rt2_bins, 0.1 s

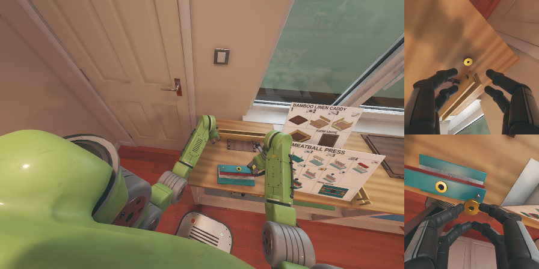R 440 -143 941, -6 -3 -100, 55 -83 -1, 24, tips 18 -20 146, 18 20 146, -18 6 142, -18 -6 142. L 595 152 906, 42 -2 -91, 61 75 27, 51, tips 18 34 147, 18 -34 147, -18 -34 147, -18 34 147. Base. Camera 101 26 1612, 55 22 -81, 37 -93 0

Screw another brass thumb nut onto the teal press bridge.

0 129 125 128 128 127 124 238 128 128 128 128 128 128 128 128 128 128 128 128 128 127 125 127 129 127 150 128 128 128 128 128 128 128 128 128 128 128 128 128 128 128
